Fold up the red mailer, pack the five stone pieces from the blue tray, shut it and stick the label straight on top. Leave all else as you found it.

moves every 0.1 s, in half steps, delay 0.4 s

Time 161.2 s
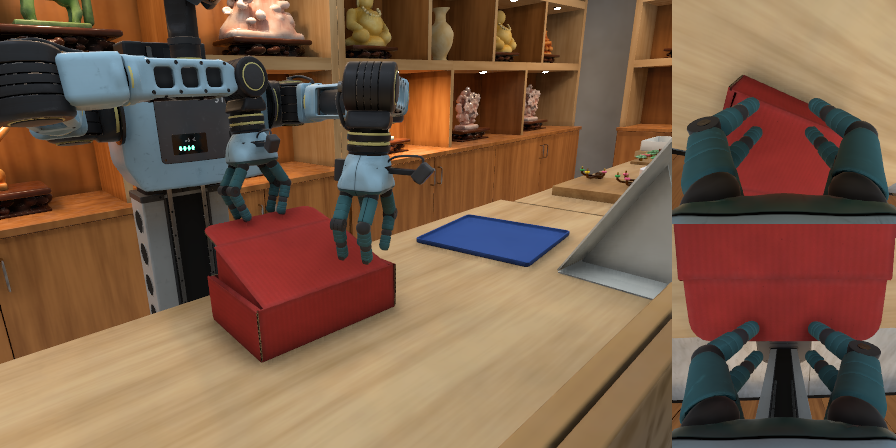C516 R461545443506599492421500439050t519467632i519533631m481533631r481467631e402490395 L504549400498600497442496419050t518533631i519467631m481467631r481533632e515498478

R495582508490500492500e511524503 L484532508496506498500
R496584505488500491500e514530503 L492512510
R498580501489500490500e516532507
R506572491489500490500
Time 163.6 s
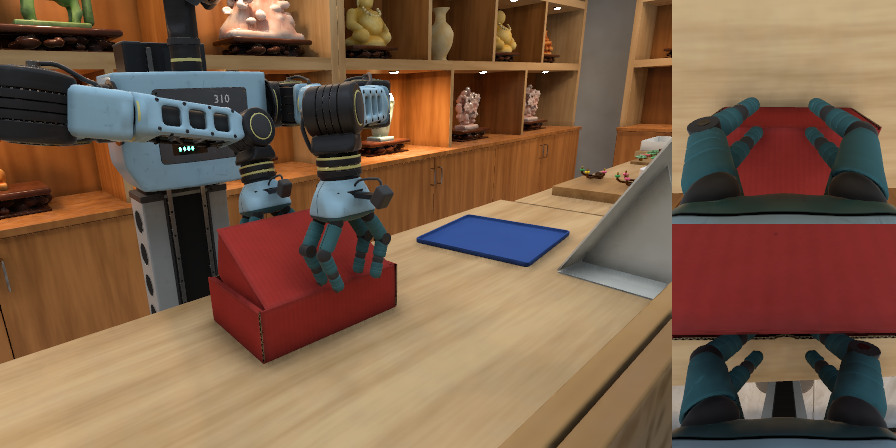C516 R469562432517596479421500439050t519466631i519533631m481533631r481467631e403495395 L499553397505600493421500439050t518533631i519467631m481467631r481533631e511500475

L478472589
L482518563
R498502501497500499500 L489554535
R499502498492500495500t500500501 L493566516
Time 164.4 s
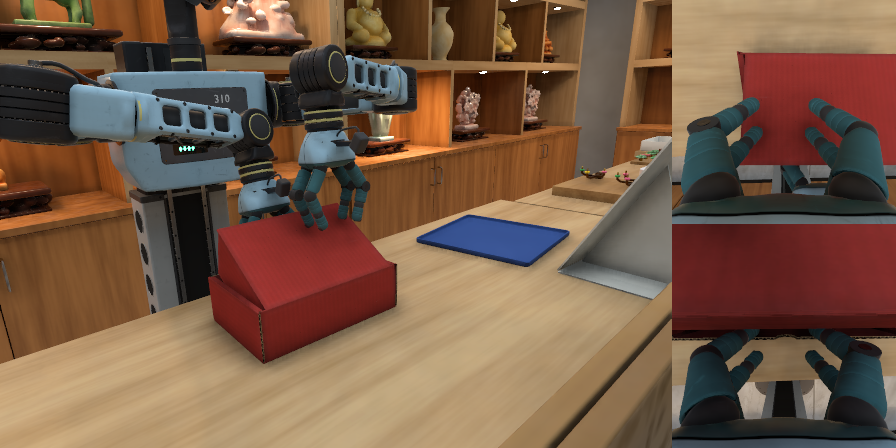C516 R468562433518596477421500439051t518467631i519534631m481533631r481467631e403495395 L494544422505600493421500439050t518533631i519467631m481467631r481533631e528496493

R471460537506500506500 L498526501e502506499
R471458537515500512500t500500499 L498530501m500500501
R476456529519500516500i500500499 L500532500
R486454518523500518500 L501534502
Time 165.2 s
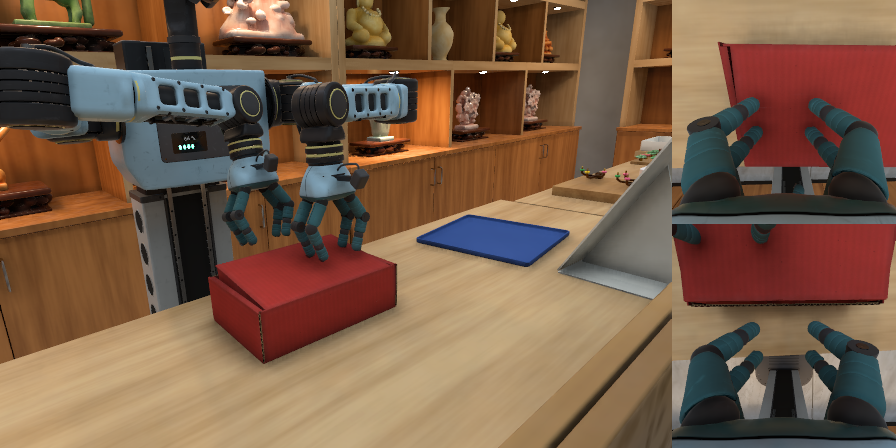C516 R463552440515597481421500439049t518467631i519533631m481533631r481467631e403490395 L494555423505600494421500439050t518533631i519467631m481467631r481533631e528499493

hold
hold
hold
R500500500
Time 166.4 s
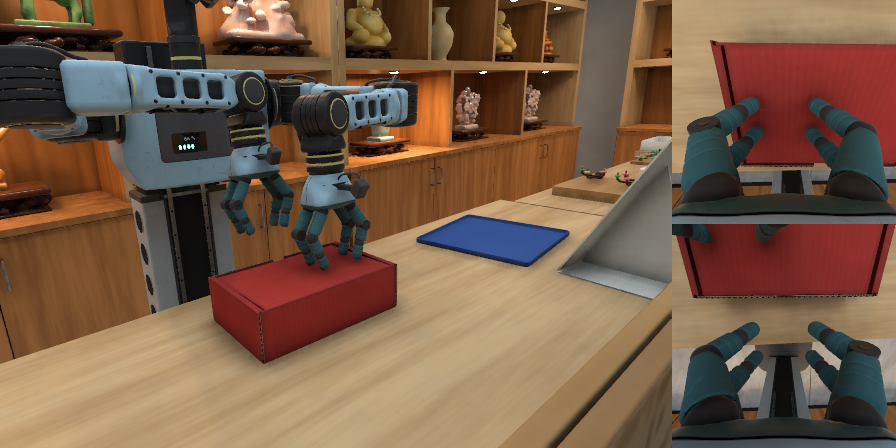C516 R462548440509599487421500439049t518467631i519533631m481533631r481467631e402490395 L494558422505600494421500439050t518533631i519467631m481467631r481534631e528501493

R465494421504544495500t500512500i500488500m500488500r500512500 L512450500514500510500t500488500i500512500m500512500r500488500
R451492391506558494500t500507498i500488497m500488497r500512497 L529434494514500510500t500488500i500512500m500511500r500489500
R444492379507566493500t500503500i500497500m500496500r500504500 L545432486t500499500i500502500m500501500r500499500
R444490377507566493500t500508498i500488497m500487496r500513496 L559436482t500494498i500510497m500509498r500491498
R446490378506568494500t500518493i500475489m500474488r500526488 L563442480t500496500i500505500m500504500r500496500
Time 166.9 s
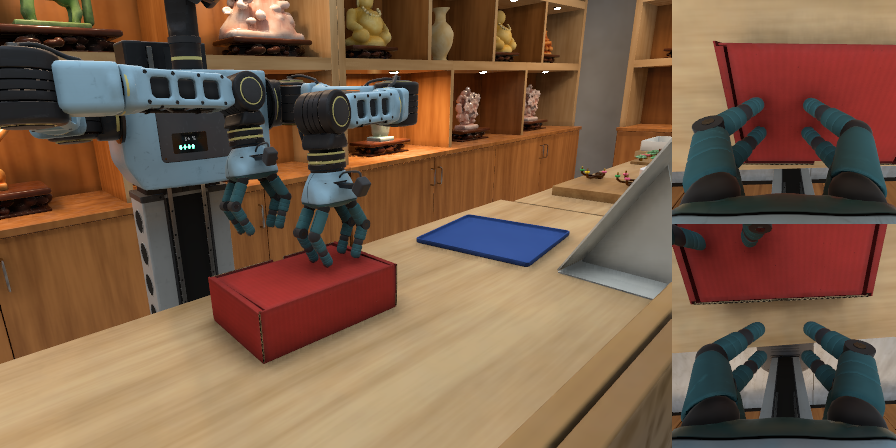C516 R461548437510599488417501444034t518475631i519526631m481526631r481474631e400490394 L494556423503600495421500439035t518525631i519474631m481474631r481526631e528501493

R446490378506568494500t500504499i500494498m500494498r500506498 L546460488
R446492378506568494500t500492503i500510504m500511504r500489504 L525480494t500501501i500500501
R447494377504568491500 Lt500494498i500510497m500510497r500490497
R450494378499568487500 Lt501500500i500500501m500501500r500499500
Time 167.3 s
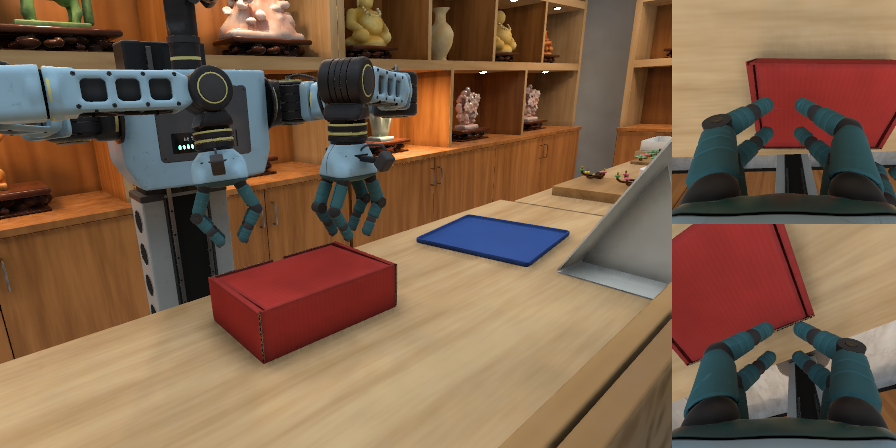C516 R452547417510599489403507479014t518484629i519515629m481514629r481486629e381492390 L502545420499600500421499439018t518517630i519483630m481482630r481518630e527497493

R455496382486568478500 Lt500495498i500506497m500505498r500494498
R460498386475568471500 Lt500503501i500496501m500497502r500503502
R464500388466570465500e432510523 L499498503t500502501i500496501
R466502389464570461500i500501500e444506523
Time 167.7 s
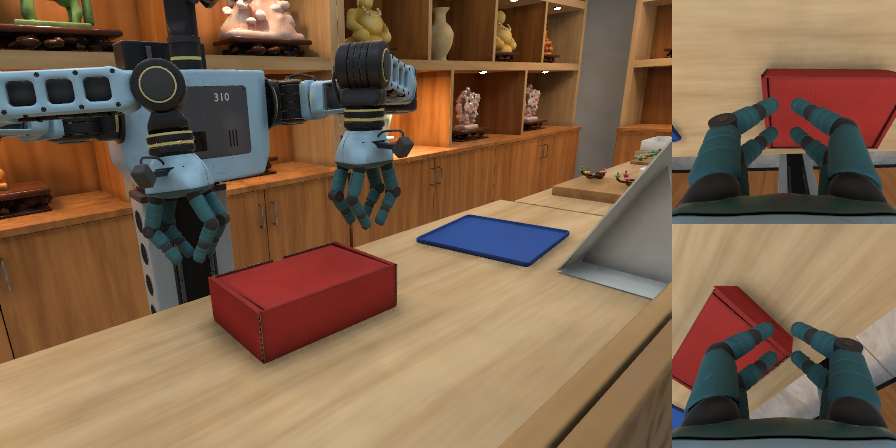C516 R443545393510599488404513524021t518481631i519518631m481518631r481482631e361494391 L507541419499600500421500439007t519513630i519489630m481488629r481512629e527494492

R470502387461570460500e455512519
R471502389461570460500e471514514 Lm500499500
R472502390461570460500
R475506391461568460500
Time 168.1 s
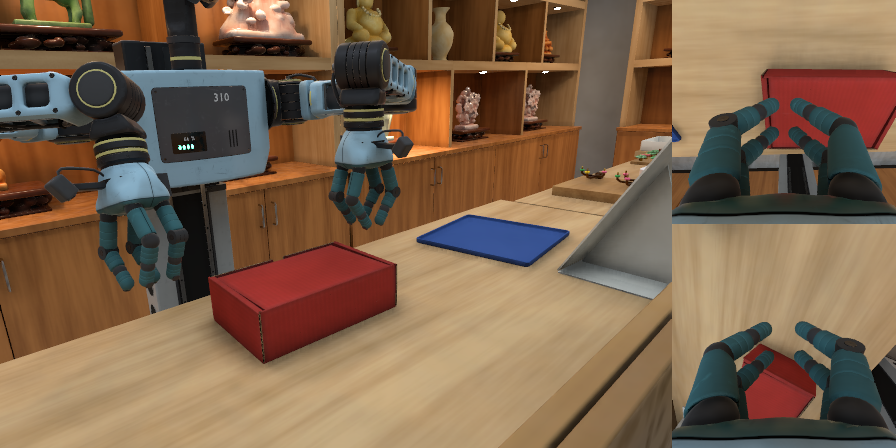C516 R436546373520592468425536556023t518480631i519520631m481520631r481480631e349496395 L507541419500600500421500439012t519515631i519486631m481486631r481514631e527495492

R478514393466560465500
R486528398470548471500
R497548405481532481500
R508562418
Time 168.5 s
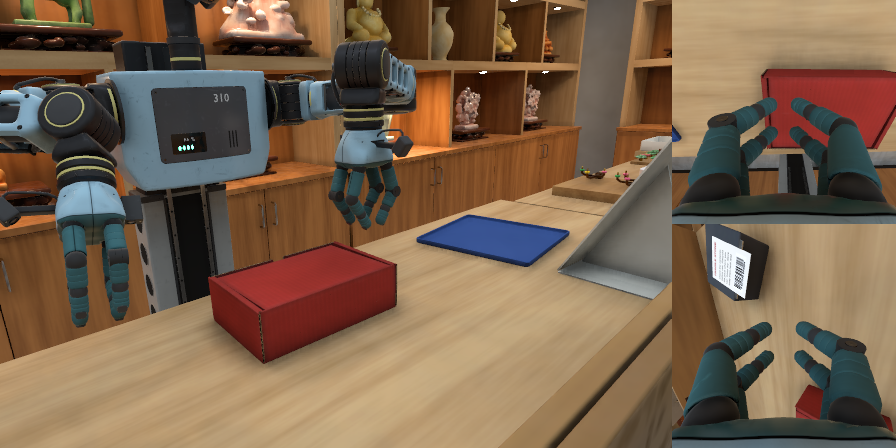C516 R432546355521580444457559568024t518480631i519520631m481520631r481480631e345498397 L507541419500600500421500439013t519515631i519485631m481485631r481514631e527495492

R511552442
R508532467
R504512488
hold
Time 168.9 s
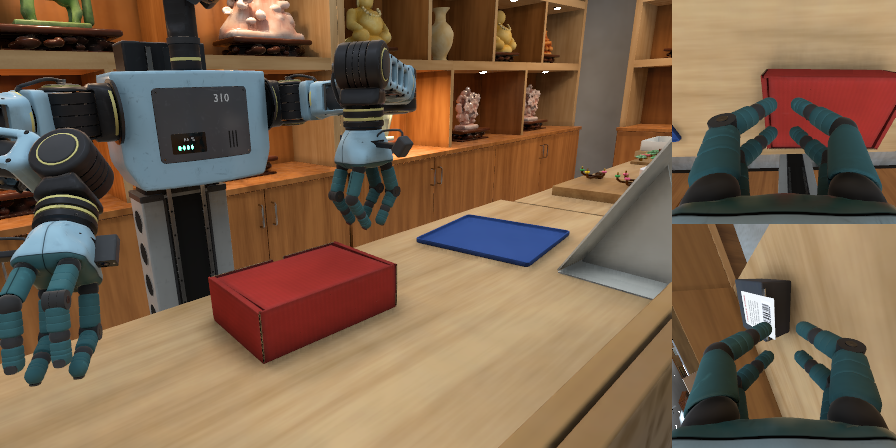C516 R430553335515568428487573567024t518480631i519520631m481520631r481480631e349502395 L507541419500600500421500439013t519515631i519485631m481485631r481514631e527495492

hold
hold
hold
hold
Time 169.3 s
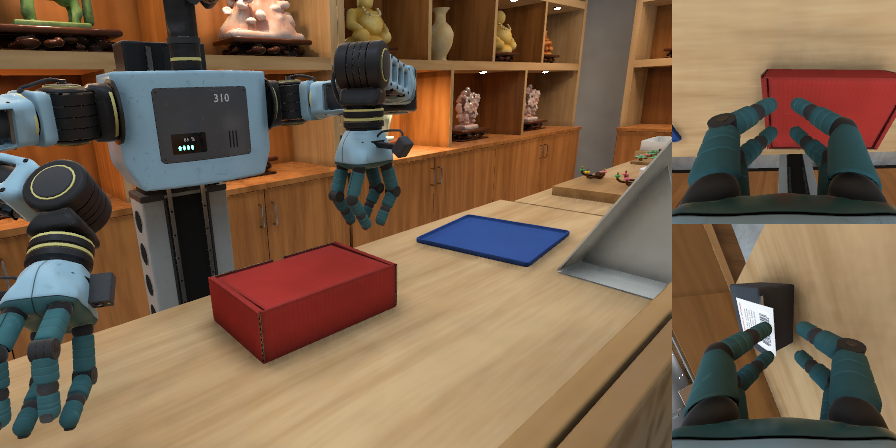C516 R430557331515567427487574566024t518480631i519520631m481520631r481480631e351503394 L506541419500600500421500439013t519515631i519485631m481485631r481514631e527495492

R502498503
R502496503 L502500503
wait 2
L501500502
hold
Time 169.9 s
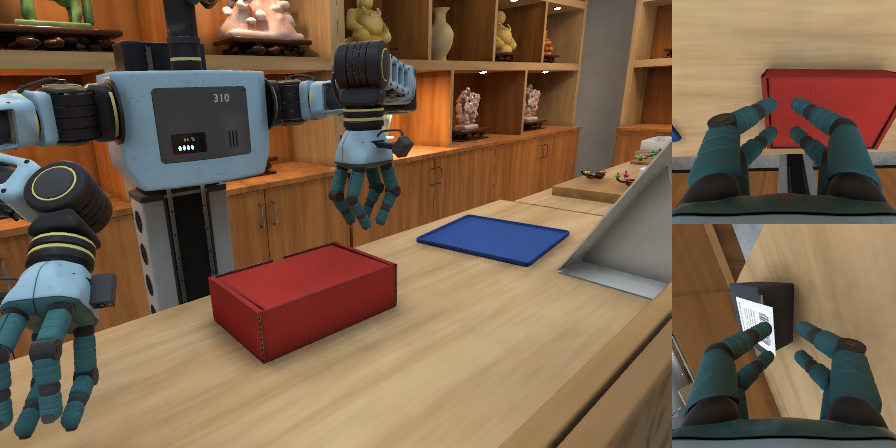C516 R431557331515567427487574566024t518480631i519520631m481520631r481480631e351503394 L506541419500600500421500439013t519515631i519485631m481485631r481514631e527495492

hold
R509502480
R517506459
R520508445
R515508448
R508504467
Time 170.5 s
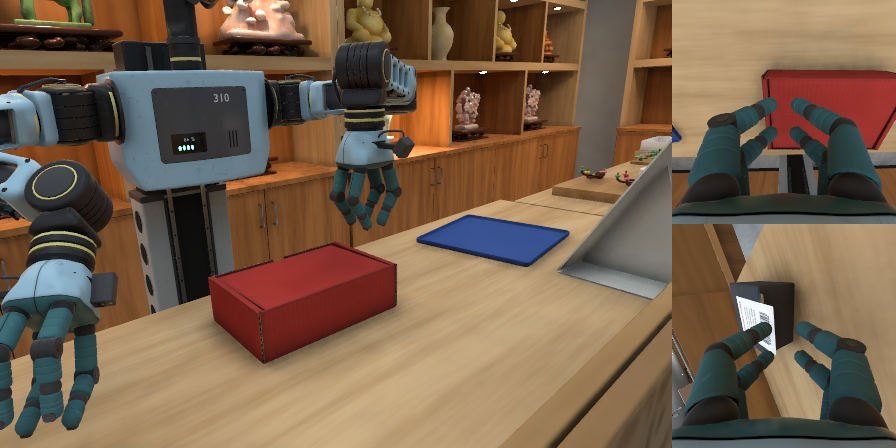C516 R431557331515567427487574566024t518480631i519520631m481520631r481480631e352503394 L507541419500600500421500439013t519515631i519485631m481485631r481514631e527495492

R502500485
hold
Rt500505500i500495500m500495500r500505500
hold
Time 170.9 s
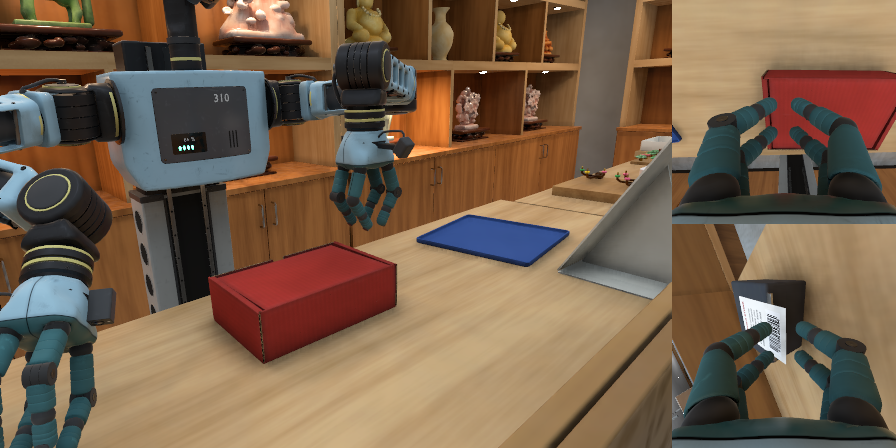C516 R434559323515567428487574566024t518480631i519520631m481520631r481480631e357504392 L507541418500600500421500439013t519515631i519485631m481485631r481514631e527495492

Rt500505500i500495500m500495500r500505500
Rt500505500i500495500m500495500r500505500
Rt500505500i500495500m500495500r500505500
Rt500505500i500495500m500495500r500505500
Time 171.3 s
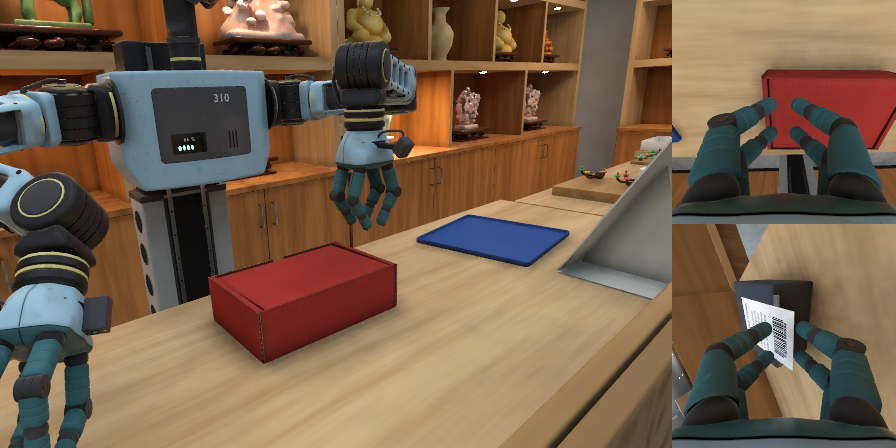C516 R434559321515567427487574566019t518482631i519518631m481518631r481482631e358505392 L507541419500600500421500439013t519515631i519485631m481485631r481514631e527495492

Rt500505500i500495500m500495500r500505500
Rt500505500i500495500m500495500r500505500
Rt500505500i500495500m500495500r500505500
Rt500503499i500494498m500495498r500505498
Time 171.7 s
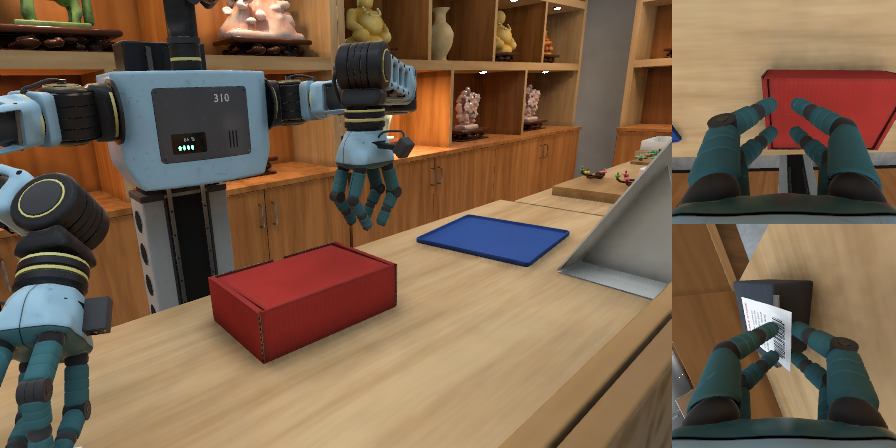C516 R434559321515567427487574566007t518489631i519512631m481512631r481488631e358505392 L507541418500600500421500439013t519515631i519485631m481485631r481514631e527495492

Rt500511494i500483491m500483491r500516491
Rt500518489i500473483m500473483r500526483
R499498503t500520488i500472481m500472481r500528481
R499490503i500473482m500473482e502490499
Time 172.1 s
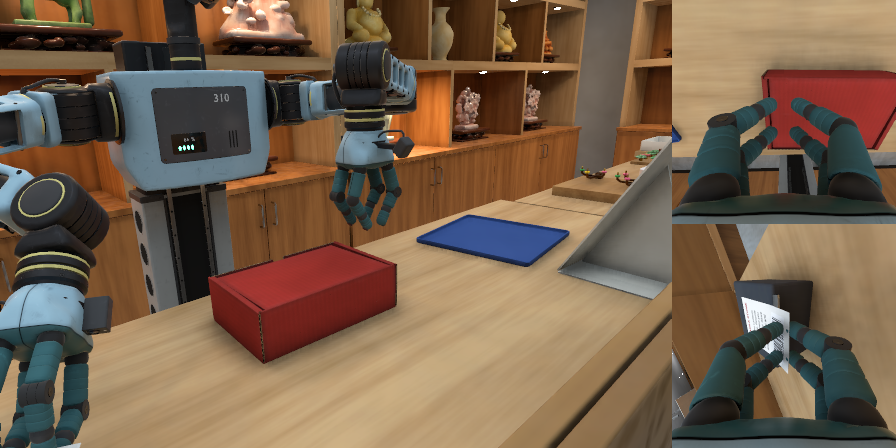C516 R434559321515567427487574566001t518492632i519509632m481509632r481492632e358505392 L507541419500600500421500439013t519515631i519485631m481485631r481514631e527495492

R500478504t500518489
R499460503r500526483
R499442503
R500424500
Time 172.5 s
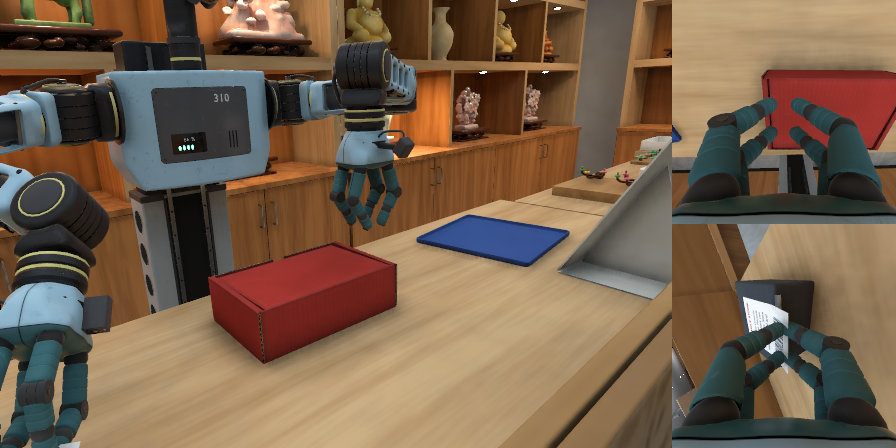C516 R434558320515567427487574565000t518494630i519506630m481506630r481494630e358505392 L507541418500600500421500439013t519515631i519485631m481485631r481514631e527495492

R501412497
R501406502
R500406507
R498432508i500475484m500475484
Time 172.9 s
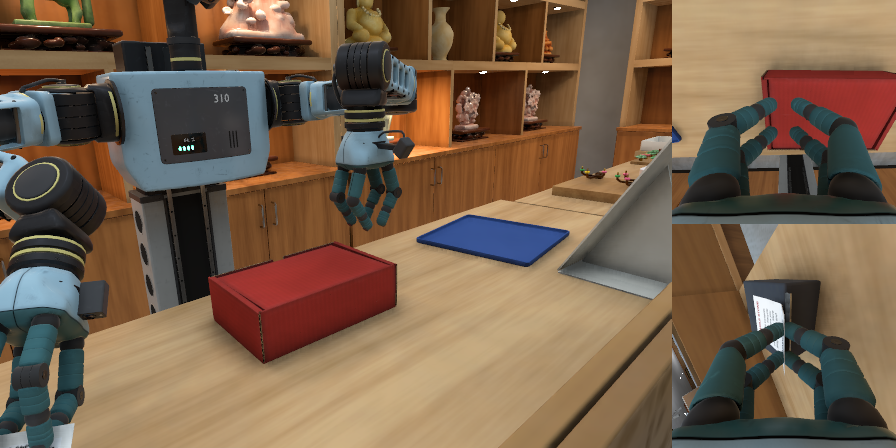C516 R434552320515567427487574566000t518495630i519505630m481505629r481494630e357501392 L507541419500600500421500439013t519515631i519485631m481485631r481514631e527495492

hold
R499488503
hold
hold
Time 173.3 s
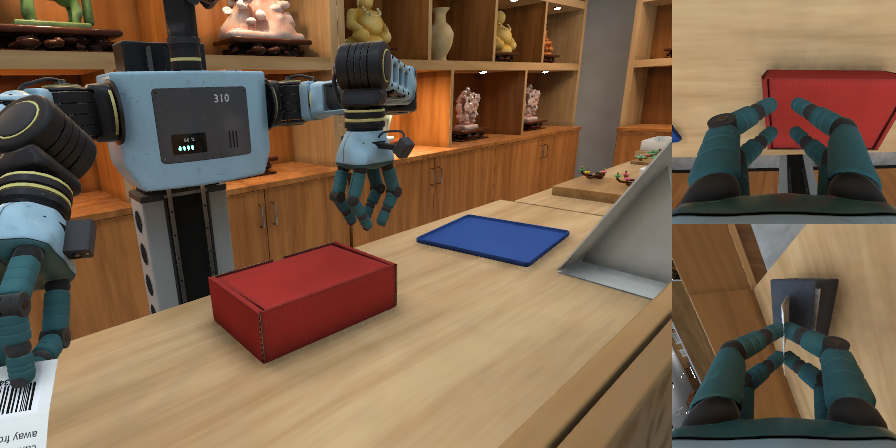C516 R434538320515567427487574566000t518495630i519505630m481505629r481494630e356498392 L507541418500600500421500439013t519515631i519485631m481485631r481514631e527495492

hold
R512498546500492500500
R526496587501486502500e483494506
R535496620501480502500e483494506
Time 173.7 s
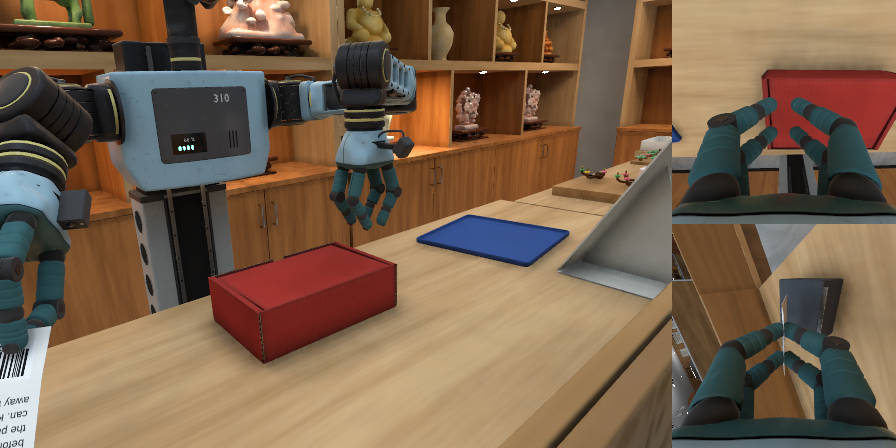C516 R434534321515567427487574566000t518495630i519505630m481505629r481494630e356497392 L507541418500600500421500439013t519515631i519485631m481485631r481514631e527495492

R537496628501478502500e489494505
R536498630503478501500e490498504
R536500630504478502500e500498500
R536500630504478502500e508498497
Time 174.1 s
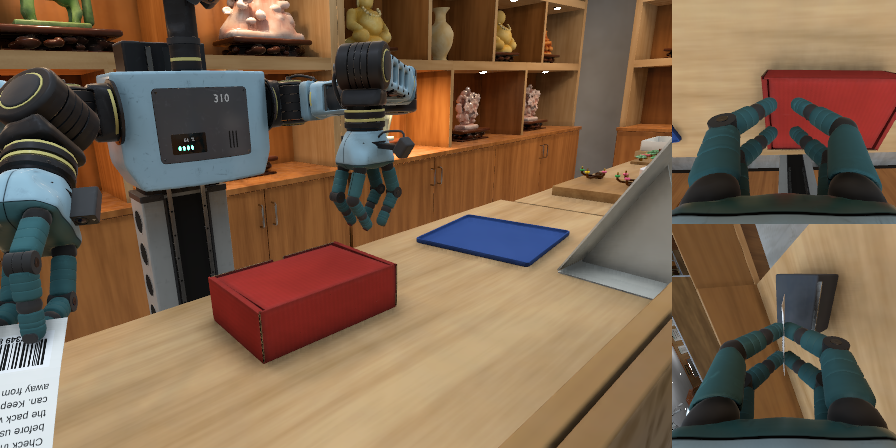C516 R437534329518567428484574565000t518495630i519505630m481505629r481494630e353496393 L507541418500600500421500439013t519515631i519485631m481485631r481514631e527495492

R539500631504478502500e517496494
R539500631503478501500m500476484r500527482e524494492
R539498631503478501500e531492490
R536498630503478501500
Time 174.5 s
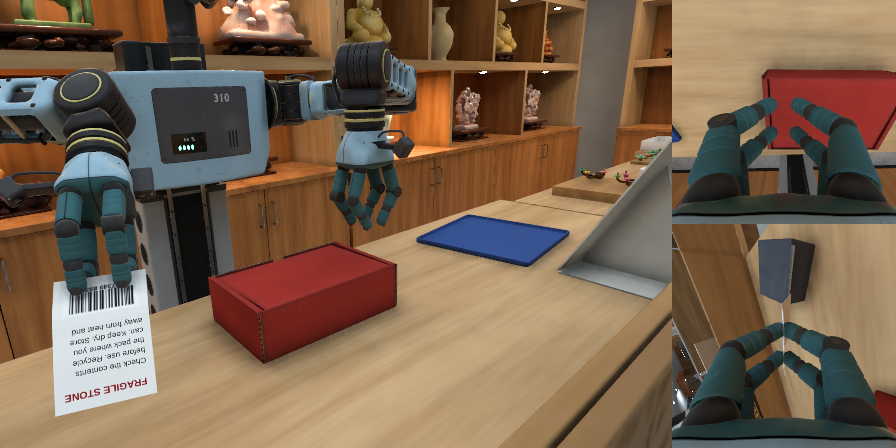C516 R443533350526568431475573563000t518495630i519505630m481505629r481494630e352496394 L507541419500600500421500439013t519515631i519485631m481485631r481514631e527494492

R536498630504478502500
R540500628504478502500
R546502627504478502500
R555504619503482501500e600488490
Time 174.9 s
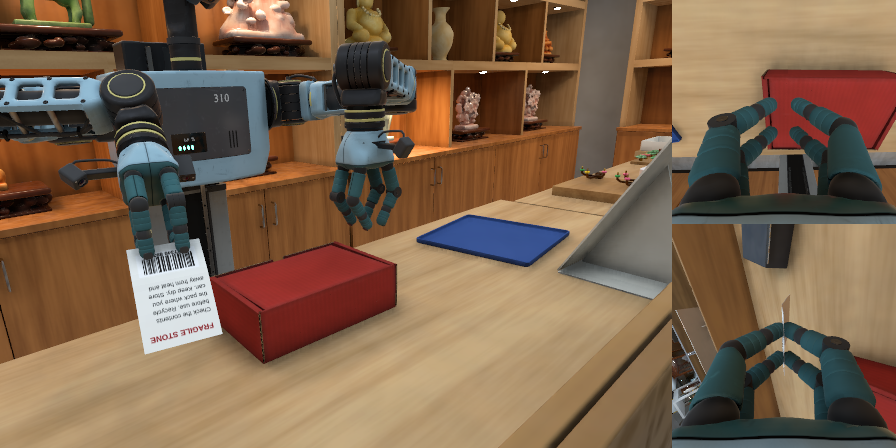C516 R450533372534569436467573560000t518495630i519505630m481505629r481494630e357495392 L507541419500600500421500439013t519515631i519485631m481485631r481514631e527495492

R564504611503488501500
R573506598
R582510590
R585512584502498499500
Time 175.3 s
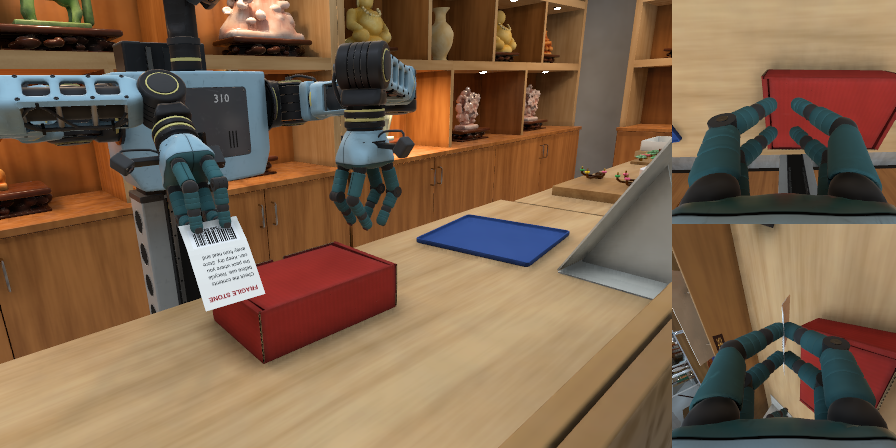C516 R457534394541570442459571557000t518495630i519505630m481505629r481494630e369494390 L507541419500600500421500439013t519515631i519485631m481485631r481514631e527495492

R584512578
R557510554
R528508530
hold
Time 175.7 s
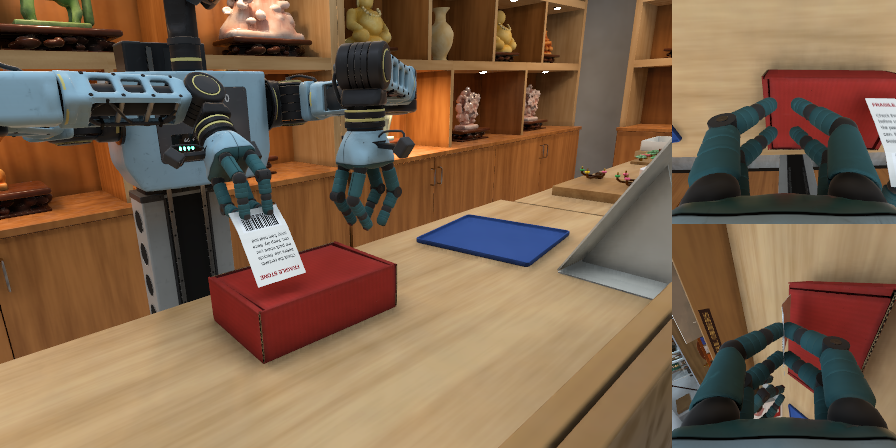C516 R468535408543571444457571556000t518495630i519505630m481505629r481494630e386493390 L507541419500600500421500439013t519515631i519485631m481485631r481514631e527495492

R499502503
hold
hold
hold
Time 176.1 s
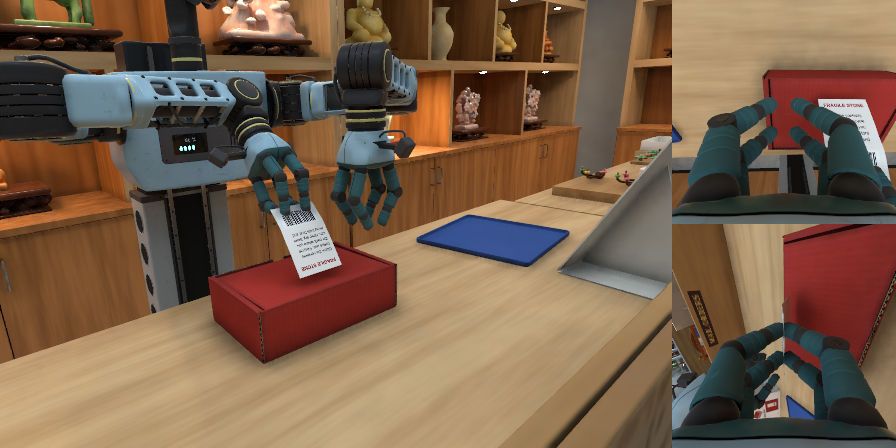C516 R479537418543571444457571556000t518495630i519505630m481505629r481494630e402494394 L507541419500600500421500439013t519515631i519485631m481485631r481514631e527495492

hold
hold
hold
R494498499 L496498500
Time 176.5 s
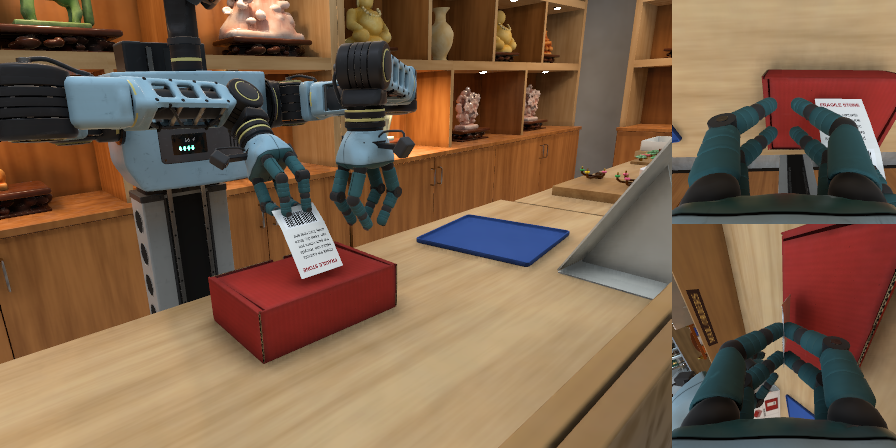C516 R479537419544571444457571556000t518495630i519505630m481505629r481494630e402494394 L507541419500600500421500439013t519515631i519485631m481485631r481514631e527495492

hold
hold
R498500501
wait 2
R495520503
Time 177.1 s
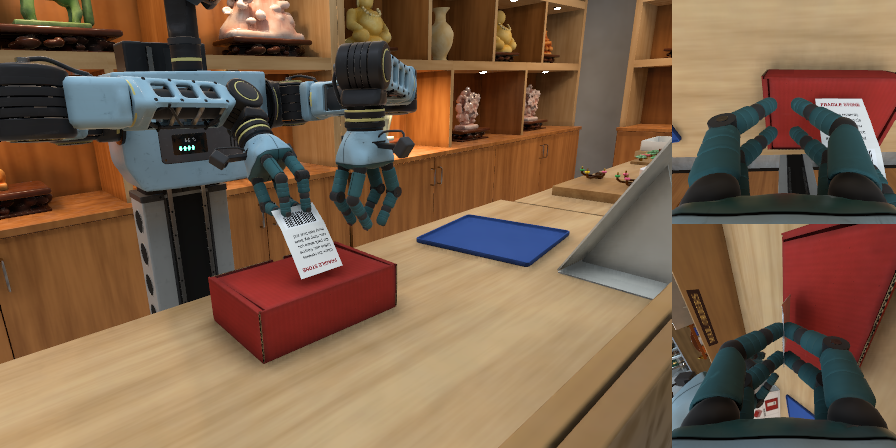C516 R479537418544571444457571556000t518495630i519505630m481505629r481494630e402494394 L507541419500600500421500439013t519515631i519485631m481485631r481514631e527495492

R493540507e503510501 L493502500
R489552512502500503500e506518501 L466514483
R486554516506500506500 L434530466
R484552517509500506500 L409544453
R483552518509500506500m500476485r500528481 L402552453
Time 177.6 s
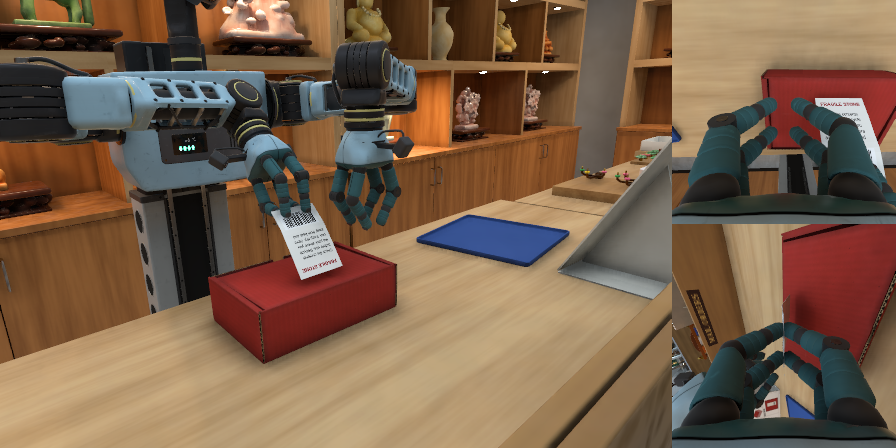C516 R479539418544571444457571556000t518495630i519505630m481505629r481494630e402495394 L507541419500600500421500439013t519515631i519485631m481485631r481514631e527495492

R484546517509500506500 L415560466499498498500
R488538515509500506500 L433564480
R495524510508500505500 L461556494
R497512507 L481544500498500501500
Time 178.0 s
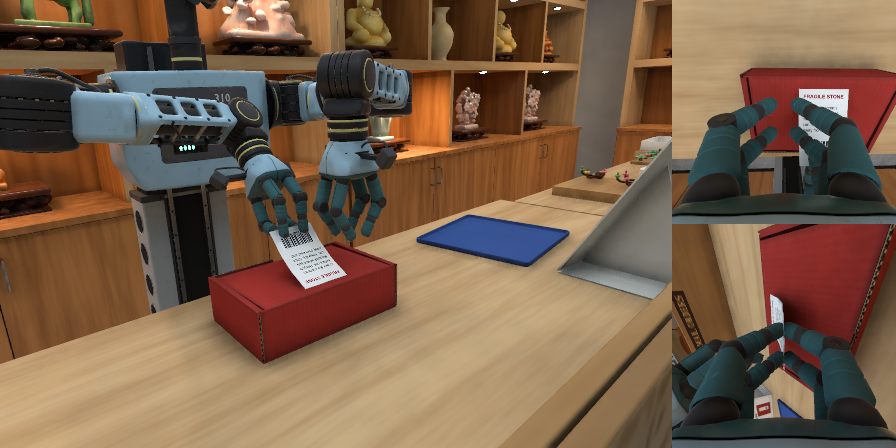C516 R477547420542573446455568558000t518495630i519505630m481505629r481494630e403498394 L498545414500600500421500439013t519515631i519485631m481485631r481514631e523496486

L492530503
L498524504
Lr500502500
hold
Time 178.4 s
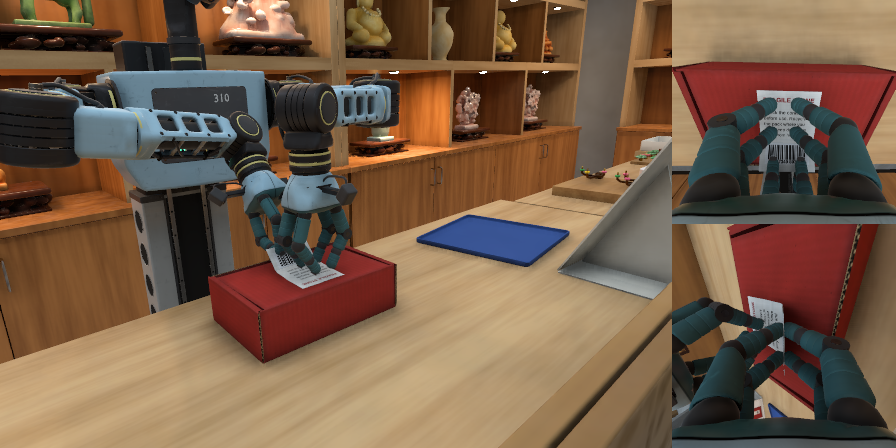C516 R475554422539577450453564561000t518495630i519505630m481505629r481494630e403502394 L486556409501600500421501438013t519515631i519485631m481485631r481514631e516501479

Lr500502501
Lt500501501i500500501r500502501
Lt500498499i500504499m500504499r500497499
Ri500476485 Lt500493497i500511496m500510496r500490496
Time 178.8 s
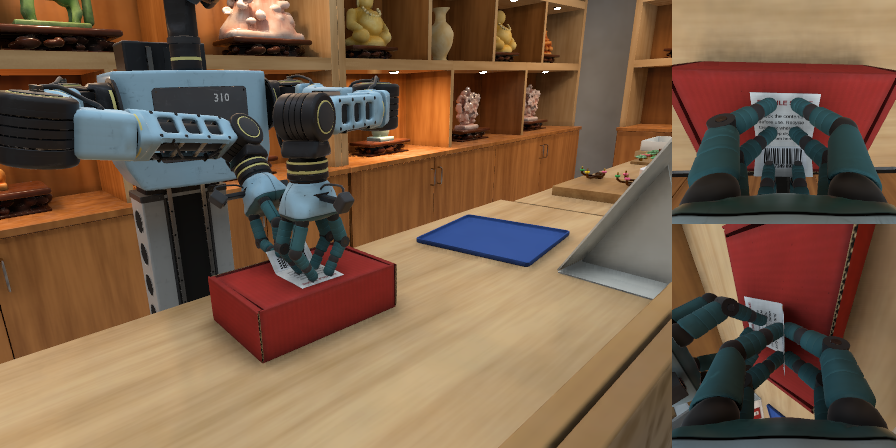C516 R475555423539577450453563561000t518494630i519505630m481505629r481494630e403502394 L486557409500600499421500438013t519515631i519485630m481485630r481514630e516502479

Lt500489495i500517493m500517493r500483493
Rt500514493i500481490m500482490r500522487 Lt500489495i500518492m500518492r500482492
R499494503501498502500t500505498i500493497m500494497r500508496 Lt500493498i500511495m500513495r500489495
R500492500504498502500t500499500i500501500m500501500r500499500 Lt500497500i500506498m500507498r500494498
R502492499t500497500i500503500m500503500r500497500 Lt500499501i500503500m500504500r500497500
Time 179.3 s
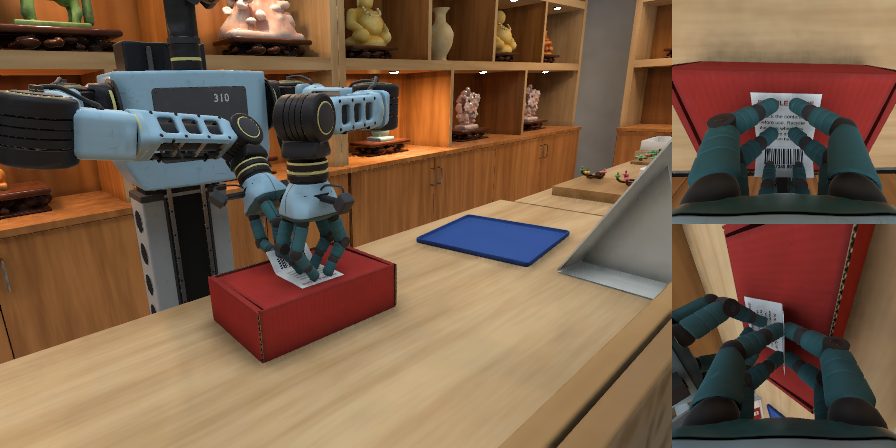C516 R475555423539577450453563561000t518494630i519505630m481505629r481494630e403502394 L486558409500600500421500438000t519508628i519493627m481490627r481506627e516502479

R501492502t500495500i500505500m500504500r500495500 Lt500501502i500500501m500502501r500500501
R497494507501500502500t500493500i500508500m500507500r500493500 Lt500503502i500498501m500500501r500502501
R491494512t500495501i500507500m500506501 Lt500504502i500497502m500498502r500504502
R486494518501500502500t500497501i500506500 Lt500505502i500495502m500497502r500505502
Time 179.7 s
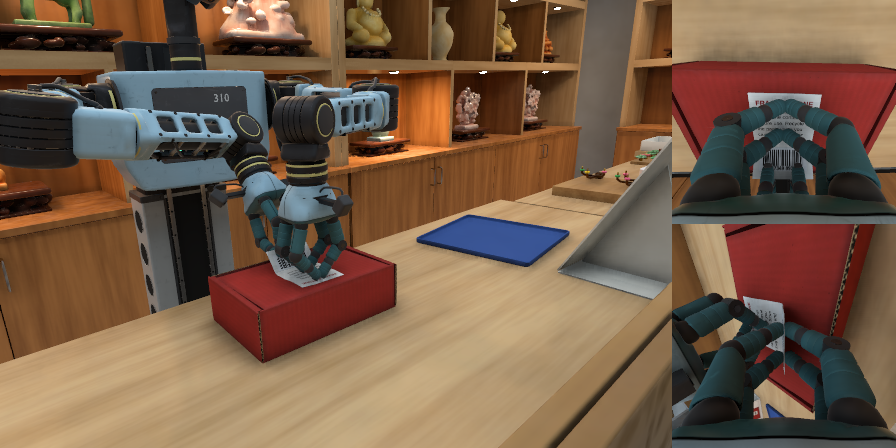C516 R475554423539578451452562562000t518493630i519506630m481507630r481492630e402502394 L485558409500600499421499439000t519507627i519495627m481493626r481504627e516502479

R479492527502500503500t500498501m500502501 Lt500506503i500494503m500496503r500506503
R473488533 Lm500495503
R473484536505502504500i500502498m500501500 Li500494503m500495503r500505503
R470480540506502506500i500501498r500500501 Lt500505502r500505502
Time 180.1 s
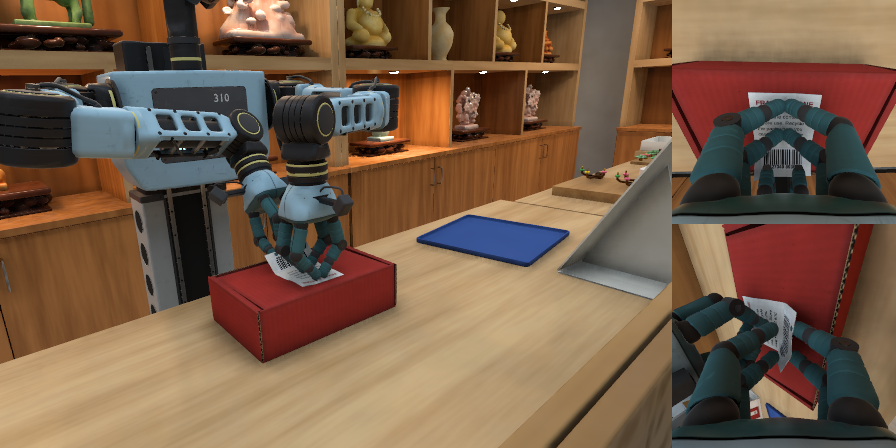C516 R475554423538579452451561562013t518486631i519516632m481514631r481486630e402502394 L485558409500600500421499438000t519508628i519494627m481493627r481506627e516502479

R469476541510502508500 Li500494502m500494502r500505502
R476478529i500499499 Li500494502m500494502r500505502
Ri500498500
hold
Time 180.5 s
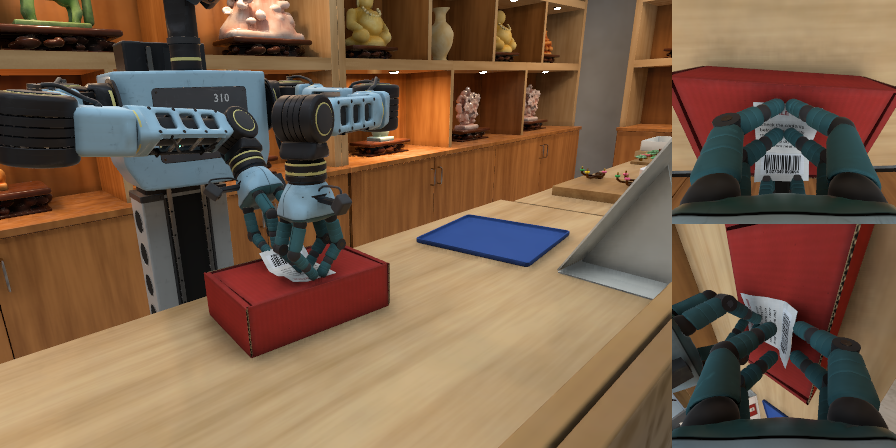C516 R471553427537580453451560563016t518485631i519517632m481515631r481485631e403502394 L485558409499600500421499439001t518509629i519493628m481492628r481508628e516502479

Li500495502m500496502r500504502
Lt500503502i500496502m500497502r500503502
hold
hold
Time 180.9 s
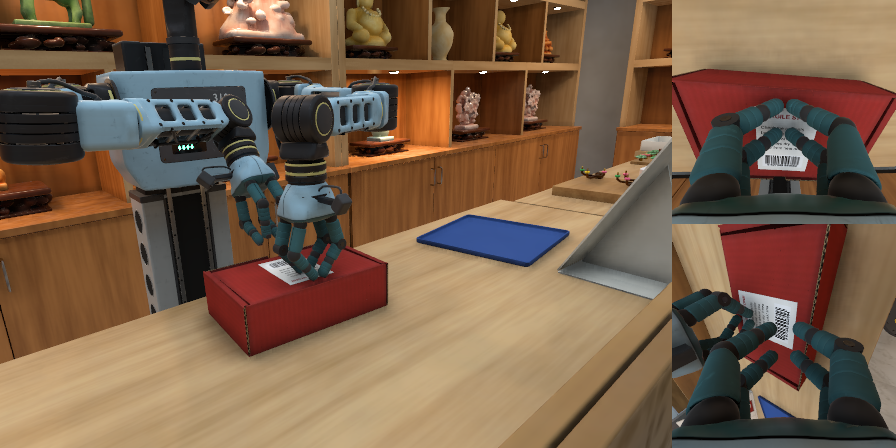C516 R467550432535583456449556565015t518485631i519516631m481515631r481485631e403501395 L485558409500600499421499438002t518510628i519492628m481491628r481509629e516502479

Lt500504502
R504502500 Li500495502m500496502r500504502
hold
Lr500505502
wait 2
R479472504508504505500t500492500i500508501m500508500r500492500e490480495 L503502501m500495502
